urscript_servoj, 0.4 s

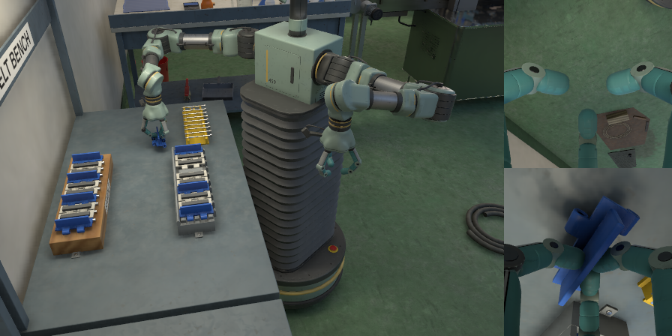R joints 89 60 -99 111 -124 97 54, 449 -323 44, 0 0 -100, -84 54 0, 5, tips 0 -12 132, 7 6 132, -8 6 131. L joints 123 79 -108 119 -121 124 -129, 360 418 192, 0 1 -100, -58 -81 -1, 36, tips 0 26 132, 23 -13 132, -22 -13 132. Torso joints 368. Base. Camera 1266 962 942, -59 -56 -58, -69 73 -1
servoj([1.5582, 1.0481, -1.7234, 1.9345, -2.1574, 1.6982, 0.9427]) # right
rq_move(247) # right
set_thumb([0.000, -0.012, 0.132]) # right
set_index([0.007, 0.006, 0.132]) # right
set_middle([-0.008, 0.006, 0.131]) # right
servoj([2.1442, 1.3790, -1.8846, 2.0759, -2.1150, 2.1567, -2.2464]) # left
rq_move(191) # left
set_thumb([0.000, 0.026, 0.132]) # left
set_index([0.023, -0.013, 0.132]) # left
set_middle([-0.022, -0.013, 0.132]) # left
set_torso([0.368])
set_base([0.000, 0.000, 0.0000])

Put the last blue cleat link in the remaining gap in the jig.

servoj([1.7211, 0.9508, -1.7062, 1.9381, -2.0816, 1.8447, 0.7316]) # right
rq_move(255) # right
set_thumb([0.000, -0.006, 0.129]) # right
set_index([0.004, 0.000, 0.128]) # right
set_middle([-0.004, 0.002, 0.128]) # right
servoj([2.1434, 1.3788, -1.8850, 2.0742, -2.1148, 2.1556, -2.2472]) # left
set_thumb([0.000, 0.027, 0.132]) # left
set_middle([-0.022, -0.013, 0.133]) # left
